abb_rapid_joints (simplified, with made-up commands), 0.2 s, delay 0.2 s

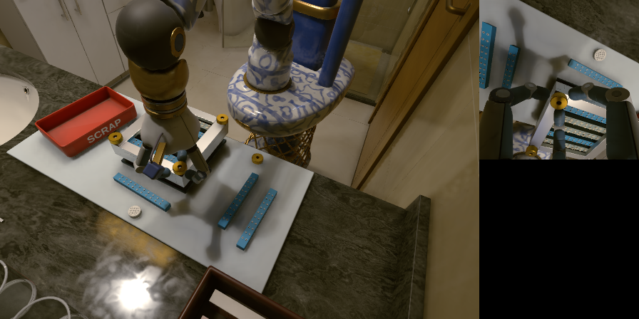R joints -14 30 4 81 -2 69 102, 553 146 82, 1 0 -100, 11 -99 0, 32, tips 0 -24 133, 21 12 132, -21 12 132. Torso joints 401. Camera 722 414 481, -51 -39 -77, -65 76 4
MoveAbsJ [-14.2,29.6,3.6,81.5,-2.0,68.7,101.9], v10, fine, tool0;
g_MoveTo 32.2;
Set_thumb [0.0,-24.2,132.6];
Set_index [21.1,11.8,132.4];
Set_middle [-20.6,12.2,132.5];
Set_torso [400.7];

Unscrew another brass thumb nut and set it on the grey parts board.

MoveAbsJ [-21.7,29.6,-7.7,81.6,4.0,68.7,150.1], v300, fine, tool0;
g_MoveTo 32.0;
Set_thumb [0.0,-24.1,132.7];
Set_index [21.0,11.6,132.3];
Set_middle [-20.3,12.5,132.5];
